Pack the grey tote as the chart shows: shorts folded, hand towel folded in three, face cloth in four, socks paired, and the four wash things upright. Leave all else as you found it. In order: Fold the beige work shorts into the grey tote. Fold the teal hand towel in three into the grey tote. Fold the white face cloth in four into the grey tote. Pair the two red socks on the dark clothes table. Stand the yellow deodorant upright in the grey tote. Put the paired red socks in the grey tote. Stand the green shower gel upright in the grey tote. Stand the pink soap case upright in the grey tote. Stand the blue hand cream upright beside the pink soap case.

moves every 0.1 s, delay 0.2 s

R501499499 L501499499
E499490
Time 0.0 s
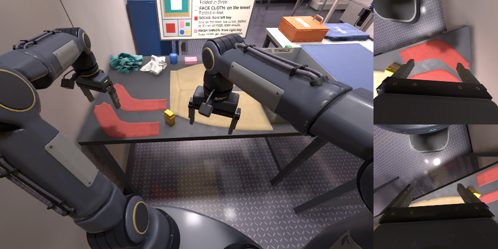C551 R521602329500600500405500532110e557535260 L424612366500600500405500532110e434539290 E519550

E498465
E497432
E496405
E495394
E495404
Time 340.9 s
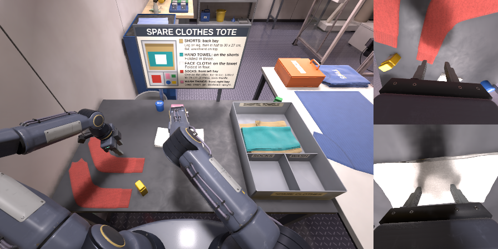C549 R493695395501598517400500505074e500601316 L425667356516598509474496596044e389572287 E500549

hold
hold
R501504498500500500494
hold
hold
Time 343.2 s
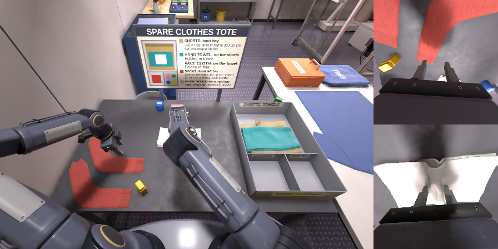C549 R493695395501598518400500505040e500601315 L425667356516598509474496596044e389572287 E500549

hold
hold
hold
R502504498500500500493
hold
hold
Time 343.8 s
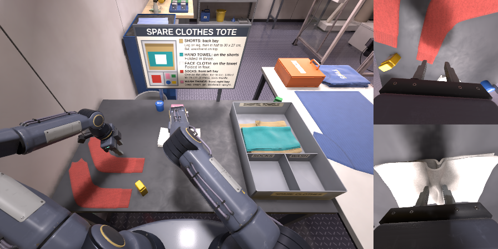C549 R493695395501598517400500505035e500601316 L425667356516598509474496596044e389572287 E500549

hold
R502504498500500500494
hold
hold
hold
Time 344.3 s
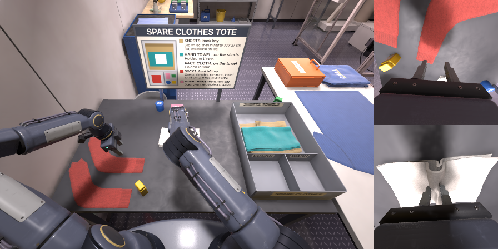C549 R493695395501598518400500505024e500601316 L425667356516598509474496596044e389572287 E500549

R501504498499500500493
hold
hold
hold
R501504498500500500492
hold
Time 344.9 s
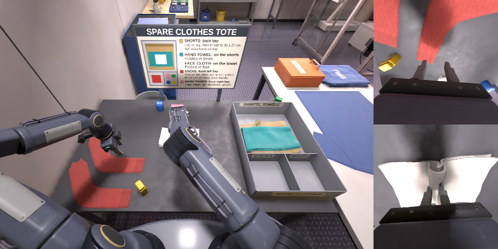C549 R493695395501598517400500505018e500601316 L425667356516598509474496596044e389572287 E500549

hold
hold
R502504498500500500493
hold
hold
hold
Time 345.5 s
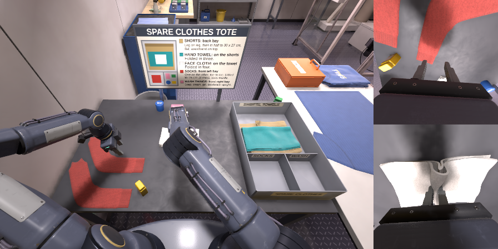C549 R493695395501598518400500504012e500601315 L425667356516598509474496596044e389572287 E500549

R501504498499501500494
hold
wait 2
R502498497
R502491497
R501487497
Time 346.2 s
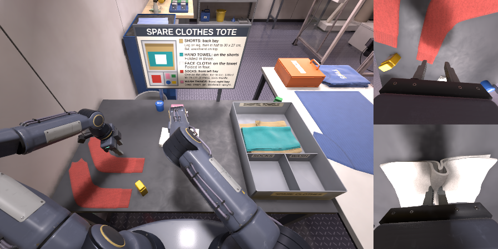C549 R493695395501598517400501505011e500602316 L425667356516598509474496596044e389572287 E500549

R500484497
R501483497
R501482498e498493496
R501482498
R501482498
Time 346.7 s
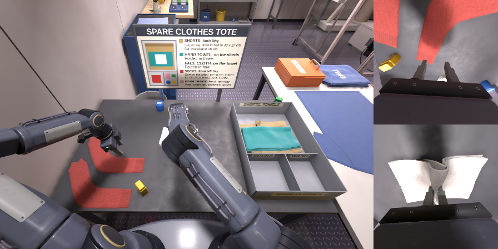C550 R493689394501599517400500505010e500596314 L425667355516598509474496596044e390572287 E500549

R502482497
R502481497
R502480497
R503480497
R504480497
